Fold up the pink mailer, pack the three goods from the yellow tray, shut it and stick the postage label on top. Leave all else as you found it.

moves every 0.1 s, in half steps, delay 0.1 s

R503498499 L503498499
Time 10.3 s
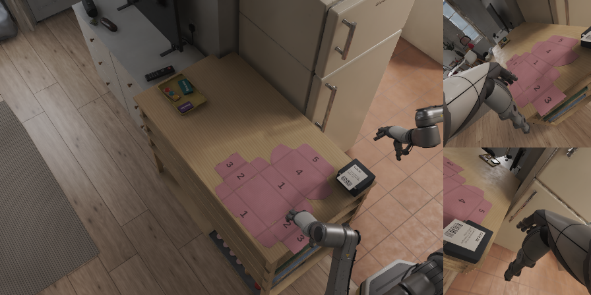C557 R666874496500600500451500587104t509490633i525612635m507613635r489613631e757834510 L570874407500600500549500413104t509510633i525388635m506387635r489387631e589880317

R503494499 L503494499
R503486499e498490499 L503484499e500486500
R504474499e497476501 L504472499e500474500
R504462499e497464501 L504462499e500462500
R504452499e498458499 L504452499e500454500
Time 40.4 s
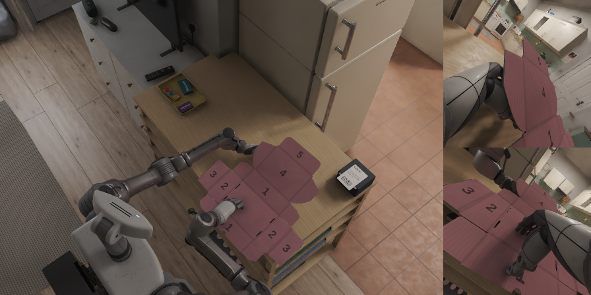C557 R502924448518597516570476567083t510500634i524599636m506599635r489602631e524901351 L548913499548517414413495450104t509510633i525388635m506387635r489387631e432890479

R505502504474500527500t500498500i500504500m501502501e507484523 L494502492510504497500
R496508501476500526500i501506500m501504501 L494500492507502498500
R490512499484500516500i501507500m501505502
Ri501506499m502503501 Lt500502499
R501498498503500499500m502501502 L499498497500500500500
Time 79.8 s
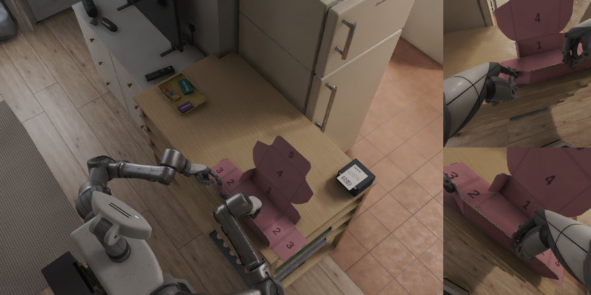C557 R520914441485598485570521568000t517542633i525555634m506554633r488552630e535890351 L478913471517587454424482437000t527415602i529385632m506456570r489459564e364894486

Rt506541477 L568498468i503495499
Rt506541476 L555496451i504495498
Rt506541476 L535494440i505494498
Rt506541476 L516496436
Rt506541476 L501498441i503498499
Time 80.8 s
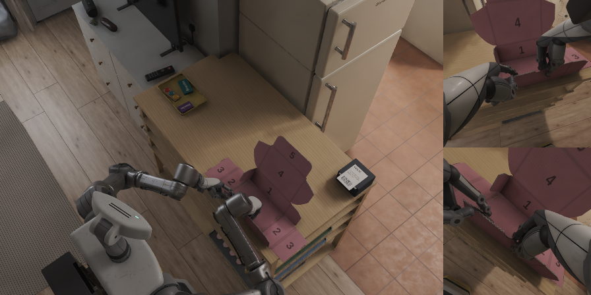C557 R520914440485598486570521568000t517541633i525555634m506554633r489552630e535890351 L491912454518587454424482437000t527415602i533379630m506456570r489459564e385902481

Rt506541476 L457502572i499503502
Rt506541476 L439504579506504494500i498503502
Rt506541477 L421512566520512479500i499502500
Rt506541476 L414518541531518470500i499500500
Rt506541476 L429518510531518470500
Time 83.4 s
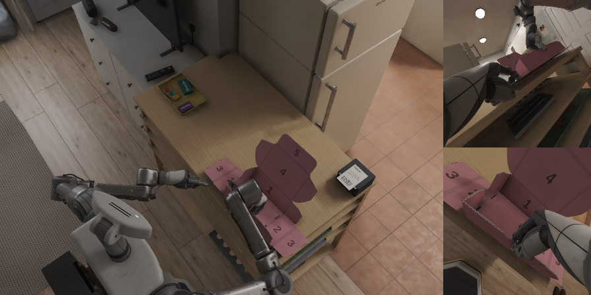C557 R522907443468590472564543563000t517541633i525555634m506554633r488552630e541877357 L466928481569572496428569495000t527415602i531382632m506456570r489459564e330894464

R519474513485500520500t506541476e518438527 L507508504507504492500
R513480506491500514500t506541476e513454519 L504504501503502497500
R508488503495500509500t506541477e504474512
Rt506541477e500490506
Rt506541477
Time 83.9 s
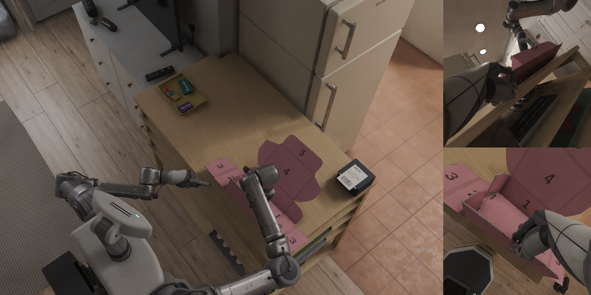C557 R526901446453579461556561557000t517541633i525555634m506554633r488552630e545863364 L468931483574567497433574502000t527415602i531382632m506456570r489459564e333894466

Rt506541476
Rt506541477
Rt506541477
Rt506541477
R499500496t506541477
Rt506541477
R501498496t506541477m499491495
R501498496t506541477
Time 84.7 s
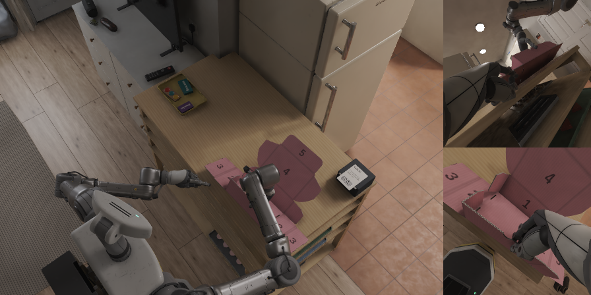C557 R526901446453579461556561557000t517541633i525555634m506554633r488552630e545863363 L468931483574567497433574502000t527415602i531382632m506456570r489459564e333894466

Rt506541477
Rt506541477 L501498498
Rt506541477 L508498507501500498500
Rt506541477 L518498517
Rt506541477 L525500521
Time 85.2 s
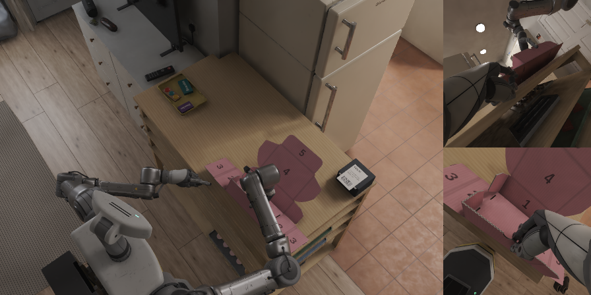C557 R527901446453579461556561557000t517541633i525555634m506554633r488552630e545863363 L469931485574567497433575502000t527415602i531382632m506456570r489459564e333894467

R499500497t506541477 L530500525
R492506491504500495500t506541477e508494490 L528500522
R486516485511500487500t506541477e515492474 L524500517
R478524478518500479500t506541477e513508462 L514498509
R471534473522500472500t506541477e506528458 Li500498499
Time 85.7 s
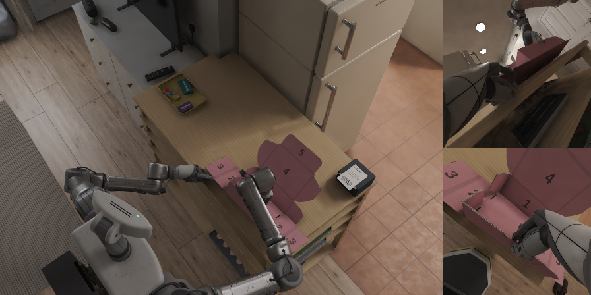C557 R525903444460585465560553560000t517541633i525555634m506554633r488552630e547862360 L476931491575567497433575502000t527415602i531382632m506456570r489459564e341895472

R469544475525500470500t505541477r500495498 L501496498
R472550478525500470500t505541477
R479546482518500479500t505541477 L503496499
R487538487508498488500t506541477 L504492495
R496524492504498495500t506541476 L508482490i500498498
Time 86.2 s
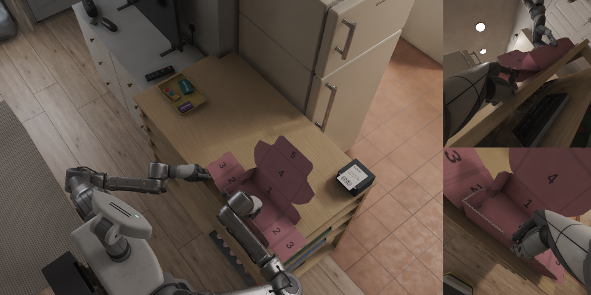C557 R519914440483597484570523568000t517541633i525555634m506554633r488551630e547871350 L477931491574567497433574502000t527415602i531382632m506456570r489459564e342895473

R498522493t506542476m500492496 L516472484
R499522496497500501500t506542476 L531474477
Rt506542476 L544482469i500498499
Rt506542476 L546490465i501497499
Rt506542476 L544494464
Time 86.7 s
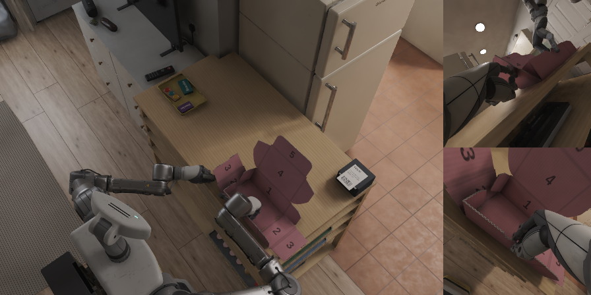C557 R519915440485598486570521568000t517541633i525554634m506553632r488551630e547872349 L484926485575567497433575502000t527415602i530382630m506456570r489459564e345899472

Rt506542476 L533498471i501498500
Rt506542476 L519500481
Rt506542476 L484508497492496504500i501500501
Rt506542476 L449518514480492510500
Rt506542476 L425512515462484519500
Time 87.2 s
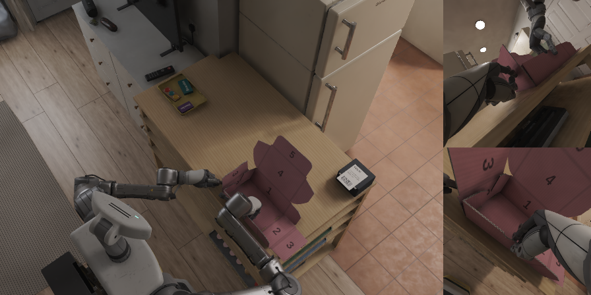C557 R519915440485598485570521568000t517541633i525554634m506553632r488551630e547872349 L486927481573568496432573497000t527415602i530380631m506456570r489459564e349904468

Rt506542476 L416494503445474526500i502500500
Rt506542476 L425474483433468530500
Rt506542476 L441456467425466534500i500501500
Rt506542476 L459434459423466535500i499501500
Rt506542476 L473418455425466534500e506498508
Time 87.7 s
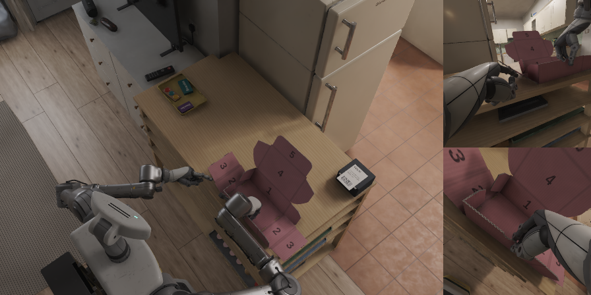C557 R519915440485598486570521568000t517541633i525554634m506553633r488551630e547872349 L467921477559575470425536444000t527415602i532381631m506456570r489459564e333900459

Rt506542476 L486434466445474526500e515496524
Rt506542476 L496462482469486517500e515496524
Rt506542476 L501482492487496508500
Rt506542476
Rt506542476
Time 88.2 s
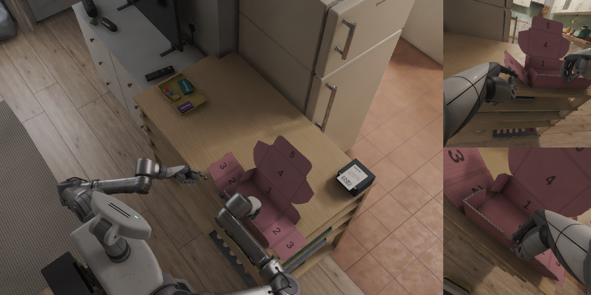C557 R519915440485598485570521568000t517541633i525554634m506553632r488551630e547872349 L463909470553571453433500426000t527415602i531381631m506456570r489459564e335900462

Rt506542476
Rt506542476
Rt506542476 Lt499504505i499500500m500501501
Rt506542476 Lt495518518i498502502m500501519r500500501
Rt506542476 Lt488557534i496504503m500480551r500499503
Rt506542476 Lt484585528i495506504m501449562r500499505
Rt506542476 Lt487569515m501437546r500499505
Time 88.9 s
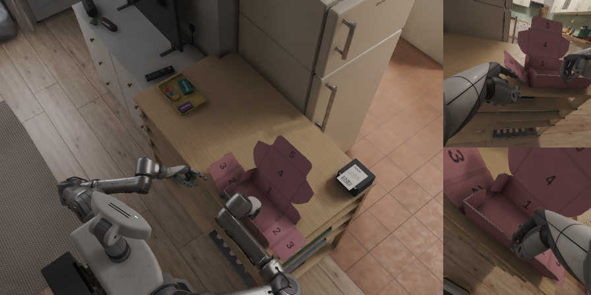C557 R519915440485598485570521568000t517541633i525554634m506553633r488551630e547872349 L463909470553571453433501426012t520446629i528383633m505453604r489459565e335900462

Rt506542476 Lt493545498m501453517r500498505
Rt506542476 Lt497520495m501474501
Rt506542476 Lm501487499
Rt506542476 Lt499506499
Rt506542476
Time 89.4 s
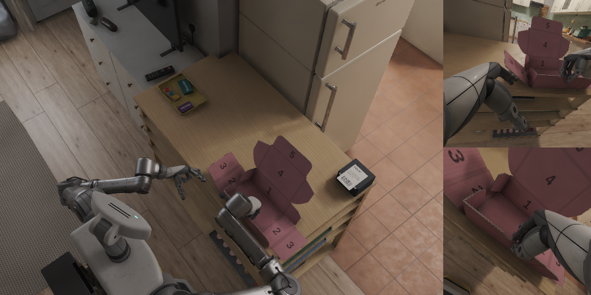C557 R519915440485598485570521568000t517541633i525554634m506553633r488551630e547872349 L463909470553571453433501426104t509509633i525389635m507389635r489457571e335900462

Rt506542476 Lm500499500
Rt506542476 L504490499501500503500t501493501i500502500m500505500
Rt506542476 L513476500505504504500t501492501i500503500m500506500e511470548
Rt506542476 L521468501509506505500t501493501i500502500e506414599
R498522493t506542476 L523468500508506507500t501495500m500506500e509370628
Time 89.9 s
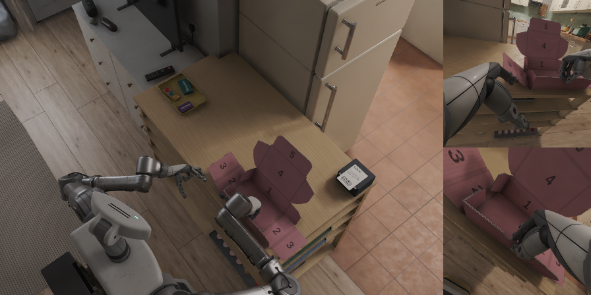C557 R519915440485598486570521568000t517541633i525554634m506553633r488551630e547872349 L465906470550573454431501427094t510504634i525395637m507392635r489456571e337897467

Rt506542476 L522468497508508509500t501496500i501496498m500506500e522358622
Rt506542476 L523470495508508509500t501496500i501496498m500506500e535366601
Rt506542476 L525474496508508507500t501495500i501491497m500506500e545384579
Rt506542476 L527476496510508508500t501495500m500505500e551406562
Rt506542476 L529480495509508510500t501495500m500505500e553434548
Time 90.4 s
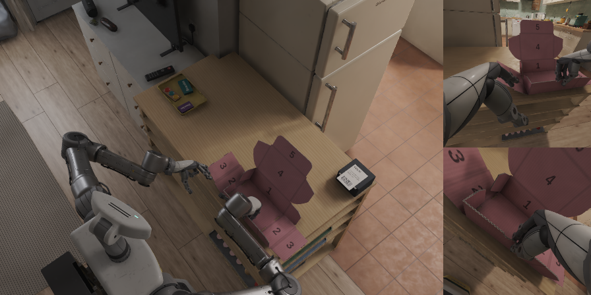C557 R519915440485598486570521568000t517541633i525554634m506553633r488551630e547872349 L471899470542580457426502432083t511497634i526395637m507401635r489456571e344864495

R498522493499500502500t506542476 L529484495509510510500t501495500m500505500e554464533
R498522493501500504500t506542476 L532488494511510510500t501495500m500505500e552486526
R498522493502500505500t506542476 L533492490511510510500t501495500m500505500
R498522493504500508500t506542476 L537496489513510511500t501496500m500505500
R498522493506500508500t506542476r501497499 L542498489515512511500t501496500m500505500
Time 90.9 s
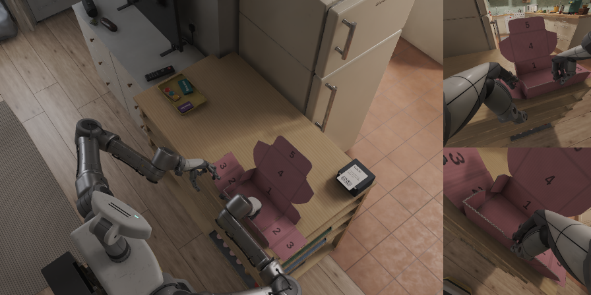C557 R519914440483598488569520569000t517541633i525554634m506553632r488551630e547873348 L479896469530588463421501439073t512490634i526393636m507408635r489456571e359855504

R500522494508500509500t506542476 L545498486516514514500t501496500m500505500
R501522492509500511500t506542476 L546500484516514514500t501496500m500505500
R501522492509500511500t506542476 L546500482514512513500m500505500
R498522493511500512500t506542476 L544502481514510513500t500497500m500505500
R498522493513500513500t506542476 L540502482514508509500t500497500m500505500
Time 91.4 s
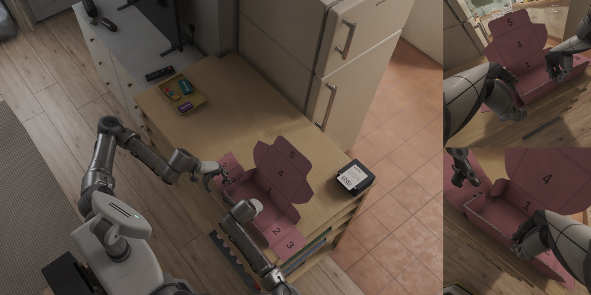C557 R519915440476597497568519571000t517541633i525554634m506553632r489551630e547875342 L491897465515595473414499449064t513485634i526393636m507416635r489456571e380855508

R498520493513500513500t506542476 L534504482511506504500m500505500
R498520493509502511500t506542476 L529508482508504501500t500497500m500505500
Rt506542476 L527512482509504499500m500504500
Rt506542476 L523516482508502496500t500498500m500504500
Rt506542476 L518520485506500496500t500498500m500504500e522522491
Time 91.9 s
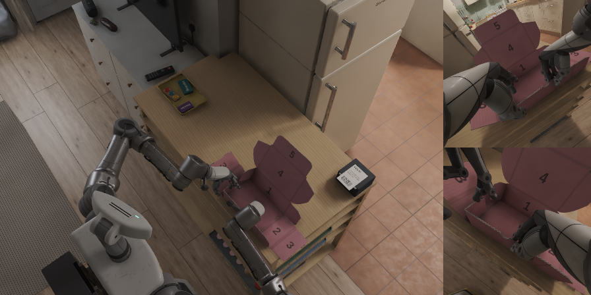C557 R519915440470595505567518572000t517541633i525555634m506554632r489551630e546879335 L499899461511598482411501454057t513481634i526393636m507423635r489456571e396859508

Rt506542476 L515526486503500497500t500498500m500504500e518522491
Rt506542476 L512530489t500498500m500504500
Rt506542476 L507534492501500498500t500498500m500504500
Rt506542476 L504534493t500498500m500504500
Rt506542476 L506530496499500502500t500498500m500504500
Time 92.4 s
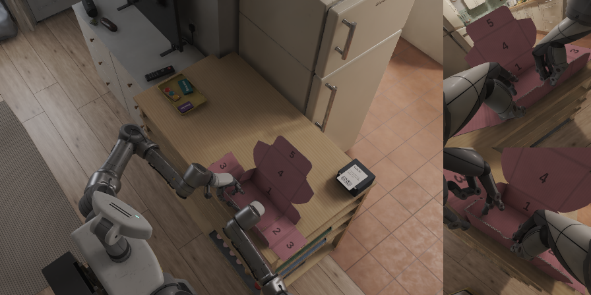C557 R519915440470595505567518572000t517541633i525555634m506554632r489551630e546879335 L503908458513598484412504454051t514479634i526393636m507429635r489456571e399865505

Rt506542476 L505522498498502506500t500498500m500504500
Rt506542476 L504516499497502508500t500498500m500505500
Rt506542476 L504512499496502507500t500498500m500505500
Rt506542476 L504506499496500505500t500498500m500505500
Rt506542476 Lt500498500m500504500
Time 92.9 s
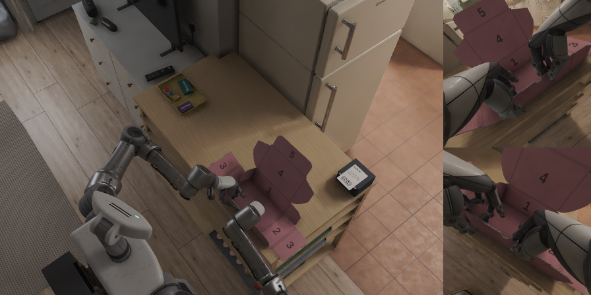C557 R519915440470595505567518572000t517541633i525555634m506554632r489551630e546879335 L504913458508598481411498455045t514476634i526393636m507436635r489456571e401868504

Rt506542476 Lt500498500
Rt506542476 Lt500498500
Rt506542476 Lt500497500
Rt506542476
Rt506542476 Lt500497500
Rt506542476 Lt500497500
Rt506542476
Rt506542476 Lt500498500
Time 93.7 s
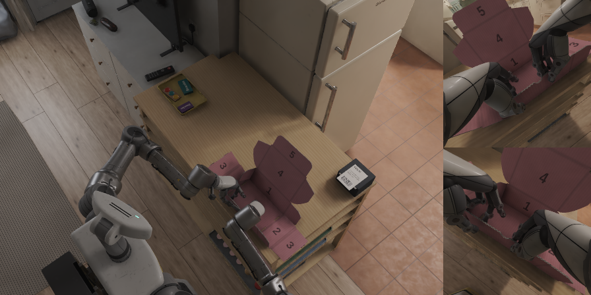C557 R519915440470595505567518572000t517541633i525555634m506554632r489551630e546879335 L504913458508598481411498454038t515470634i526392636m507440635r489456571e402867504

Rt506542476 Lt500498500
Rt506542476 Lt500498500
Rt506542476 Lt500498500
Rt506542476 Lt500498500
Rt506542476
Rt506542476 Lt501493500i500492497
Rt506542476 Lt501492500i501498499
Rt506542476 Li502517503
Rt506542476 Li504520504
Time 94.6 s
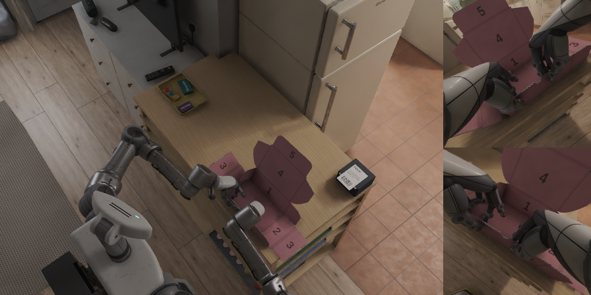C557 R519915440470595505567518572000t517541633i525555634m506554632r489551630e546879335 L504913458508598481411498454029t517461634i526393636m507440635r489456571e402867504

Rt506542476 Lt500498500i503520502
Rt506542476 Lt501496499i500520500
Rt506542476 Lt501493498i498516499
Rt506542476 Lt502490497i499508499
Rt506542476 Lt502489497
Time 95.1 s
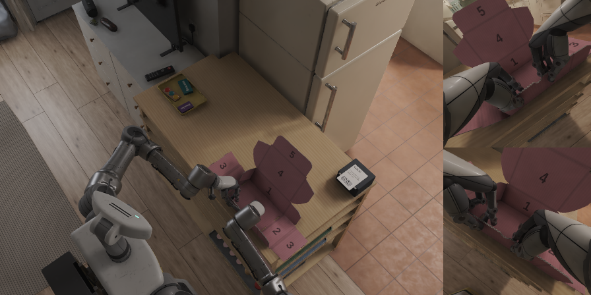C557 R519915440470595505567518572000t517541633i525555634m506554632r489551630e546879335 L504913458507598481411498454008t517459634i527430639m507440635r489456571e402867504

Rt506542476 Lt502489496
Rt506541476
Rt506541476 Lt502492497i501495501
Rt506541476 Lt501494498
Rt506541476 Lt499504501i499513496m500501500
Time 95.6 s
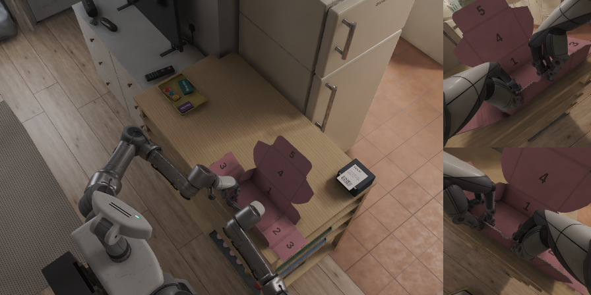C557 R519915440470595505567518572000t517541633i525555634m506554632r489551630e546879335 L504913458507598481411498454005t517456633i527431639m507440635r489456571e402867504

Rt506541476 Lm500505500
Rt506541476
Rt506542476 Lm500502500
Rt506542476 Lt502482493i497511496m499505496r500500499
Rt506542476 Lt504465484i495519492m499512492r500500497
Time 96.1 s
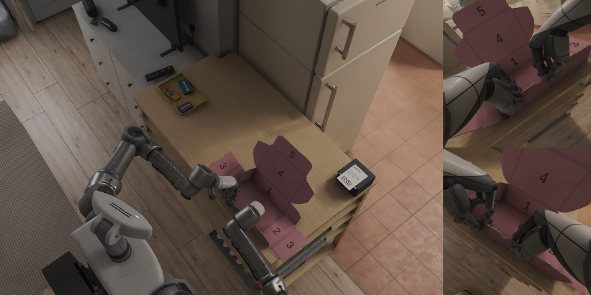C557 R519915440470595505567518572000t517541633i525555634m506554632r489551630e546879335 L504913458508598481411498454002t517462635i526444636m507444635r489456571e402867504

Rt506542476 Lt506455474i493525488m498517488
Rt504532485i496483492m500494497r500497499 L498500499t506457475m498514491r500500497
Rt501512496i498494498m500498499r500499500 L498506499499502502500t506457475i495525488r500500497
R498514495t500499500i501500500m499500500r500501500 L498512499t506458475r500500497
R499512496i502500500m500501500 L498516499t506458476r500500497
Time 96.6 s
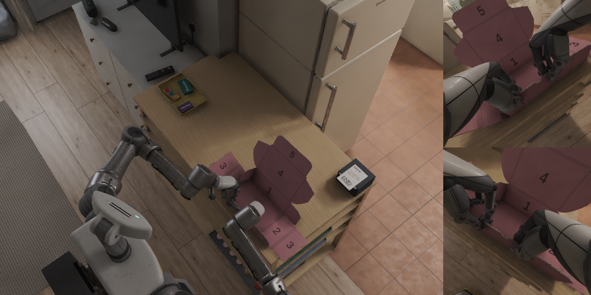C557 R519915440469595505567518572000t517540634i523555635m506554632r489552630e546879335 L504913458507598481411498454000t517458634i526444636m507447632r489456567e402868504

R499506497t500499500i501501500m500501500r500501500 L498518499t506458476r500499497
R498496499m500501500r500501500 Lt506458476m498514491r500499497
R500490500t500498499i500502499m500503500r500503500e506490502 Lt506458475r500499497
R500480500t499494500i500508499m500509501r500509500 Lt506458475
R501468498t499491500i501514499m500514502r500513500 Lt506458476r500499498
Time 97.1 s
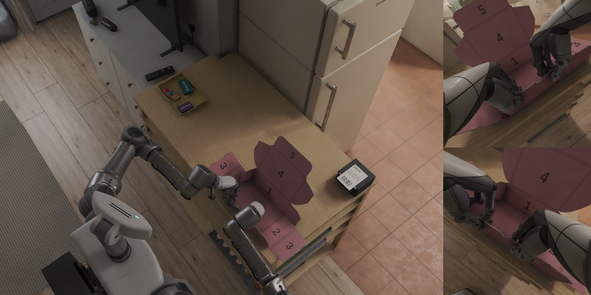C557 R519914439468595504567519572004t517538633i525559635m506557633r489555630e546878335 L504913458508598481411498454000t517458634i526444636m506447632r489455562e402868504

R504452495t498490501i500516500m500515502r500516500 Lt506458476
R510440491t498489501i500513501m500513502r500516501 Lt506458476r500498499
R517444482502500501500t498489500i499511501m500512501r500516501 Lt506458476
R527456469t498489500i499510501m500512500r500514501 Lt506458476
R554466440508500503500t498489500i500511501m500512500r500513500 Lt506458476
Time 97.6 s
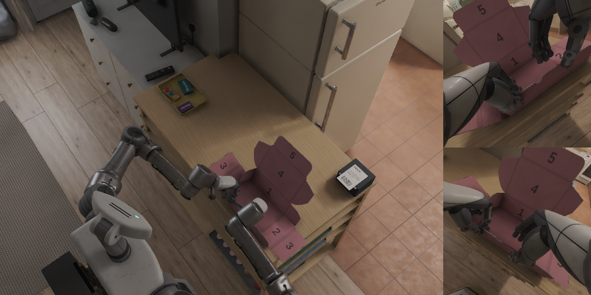C557 R522901436469595506567518572040t514523634i525579635m506578635r489578631e550872334 L504913458508598481411498454000t517458633i526444636m505448632r489453560e402868504

R580474413513500506500t498489500i500511500m500511500r500512500e512468371 Lt506458476
R592482403515502507500t498489500i500511500m500511500r500511500 L499518497501502504500t506458476
R593490407516502508500t498489500i500511500m500511500r500511500 L499518497498502506500t506458476
R588500427517502506500t498488500i500511500m500512500r500511500 L498518499496504507500t506458476
R582508445517502506500t498488500i500511500m500511500r500511500 L500518500495504509500t506458476
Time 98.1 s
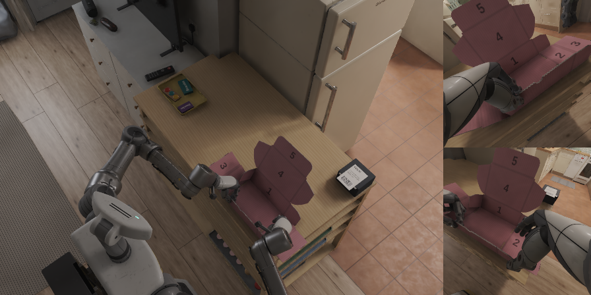C557 R544896414464591518567512573074t511506634i525596636m506596635r489597632e551864302 L504913458506598480411496455000t517458633i526444636m505448632r489453560e402867504

R576516458517502506500t498489500i500511500m500511500r500511500 L500518500495504513500t506458476
R569522466517504506500t499490499m500511500r500510500 L498520499495504513500t506458476
R555526476515504505500i500507499r500508500 Lt506458476
R541530484513502505500 L495518496t506458476
R530532491511502504500 L495518496499502504500t506458476
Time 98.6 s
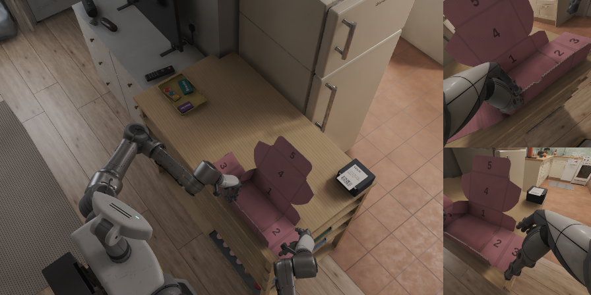C557 R562901405459585532568504573104t509491633i525611635m506612636r489612632e545862284 L505913459499597476411488456000t517459634i526444636m505448632r489453560e405864505

R523538493508502503500 Lt506458476
R516542497506502502500 Lt506458476
R509542499506502502500 Lt506458476
R504526499 Lt506458476
Lt506458476
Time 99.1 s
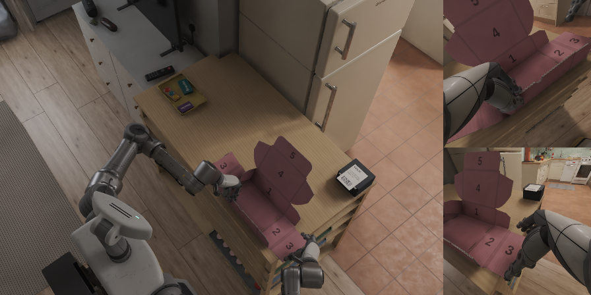C557 R567911404457582539569501573104t509490633i525613635m506612635r489613632e542867282 L505913459498597476411488456000t517459634i526445636m505448632r489453560e405864505

R497500501 Lt506458476
Lt506458476
Lt506458476
Rt502513503i500507497m500504500 Lt506458476
Rt507544505i501520490m500518497r499508497 Lt506458476
Rt514580493i503535478m499534490r497517494 Lt506458476
